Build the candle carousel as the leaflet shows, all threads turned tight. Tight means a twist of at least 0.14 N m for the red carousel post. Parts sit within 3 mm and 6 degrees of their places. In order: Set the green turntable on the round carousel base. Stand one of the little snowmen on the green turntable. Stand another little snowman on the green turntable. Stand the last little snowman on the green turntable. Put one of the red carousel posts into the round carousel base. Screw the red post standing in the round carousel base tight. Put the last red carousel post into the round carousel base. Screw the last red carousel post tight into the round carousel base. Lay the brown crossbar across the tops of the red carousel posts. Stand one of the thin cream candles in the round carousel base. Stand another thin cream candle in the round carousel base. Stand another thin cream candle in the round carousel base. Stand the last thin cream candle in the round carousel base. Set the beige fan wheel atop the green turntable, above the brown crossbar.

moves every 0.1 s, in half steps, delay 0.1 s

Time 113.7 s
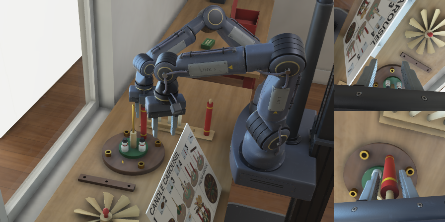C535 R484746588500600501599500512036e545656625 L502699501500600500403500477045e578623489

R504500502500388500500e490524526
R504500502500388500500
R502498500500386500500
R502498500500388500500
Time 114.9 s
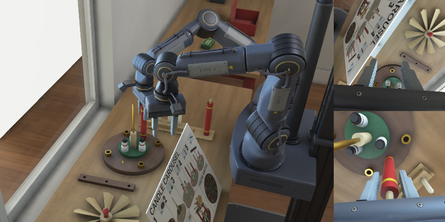C535 R484745588499600500454499589036e542665635 L502699501500600500403500477045e578623490

hold
hold
R504498502
hold
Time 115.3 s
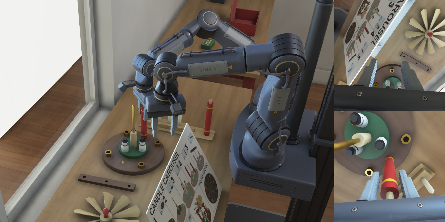C535 R484746588500600500454499589029e542665635 L502699501500600500403500477045e578623489

hold
R502498502500506500500
R502498502500544500500
R502498500500586500500
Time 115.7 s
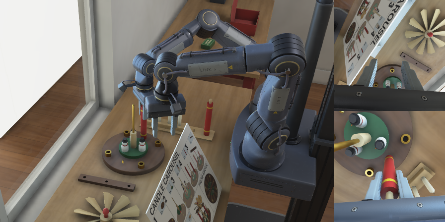C535 R484746588500600500458500591024e542665635 L502699501500600500403500477045e578623490

R502498500500610502500e504486488
R502498500500612502500
R502498500500612502500
R502498500500612502500
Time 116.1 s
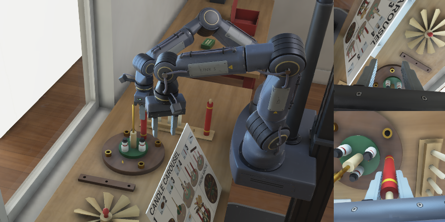C535 R484746588500600500532500595024e543662633 L502699501500600500403500477045e578623490

R502498500500616502500
R502498500500606502500
R502498500500584502500
R502498500500556502500
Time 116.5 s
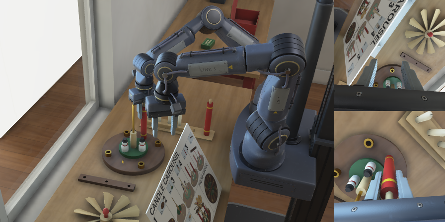C535 R484746588500600500590500544024e544658629 L502699501500600500403500477045e578623489

R502498500500542502500
R502498500500538502500
R502498500500536502500
R502498500500540502500
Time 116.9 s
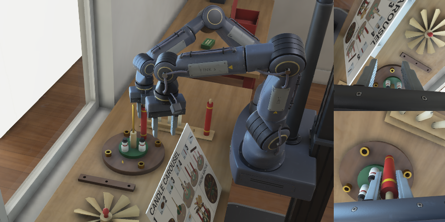C535 R484746588500600500599500515024e545657627 L502699501500600500403500477045e578623489

R502498498500568502500
R500498498500594502500
R500498500500610502500
R500498500500614502500
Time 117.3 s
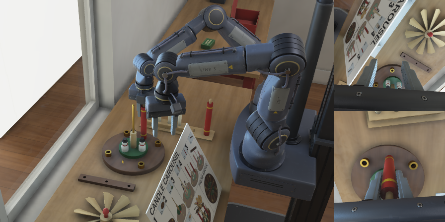C535 R484746588500600500593500462024e546655623 L502699501500600500403500477045e578623489

R500498500500614502500
R500498500500612502500
R500498500500614502500
R500498500500614502500
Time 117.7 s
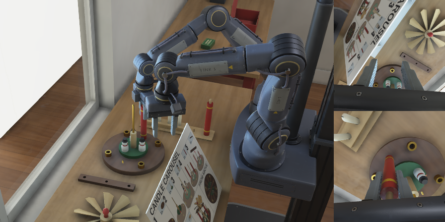C535 R484746588500600500536500407024e547652618 L502699501500600500403500477045e578623489

R500498500500614502500e504494474
R500498500500614502500
R500498502500614502500
R500498502500614502500
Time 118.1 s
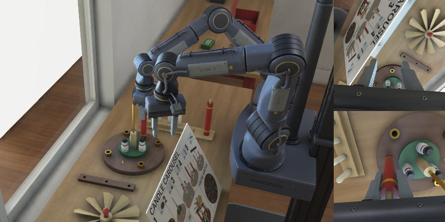C535 R484746588500600500457500410024e549650612 L502699501500600500403500477045e578623489

R500498502500612502500
R500498502500614502500
R500498502500616502500
R500498502500614502500
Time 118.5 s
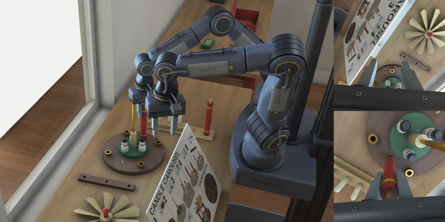C535 R484746588500600500405500470024e550649605 L502699501500600500403500477045e578623489

R500498502500612502500
R502498502500612502500
R502498502500612502500
R502498502500612500500
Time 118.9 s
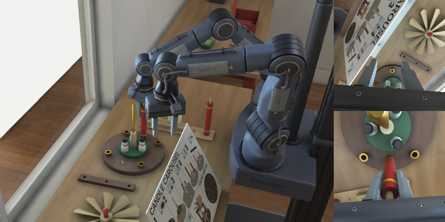C535 R484746588500600500412500548024e552649597 L502699501500600500403500477045e578623489

R502498502500614500500
R502498502500606502500
R502498502500566502500
R502498502500528500500
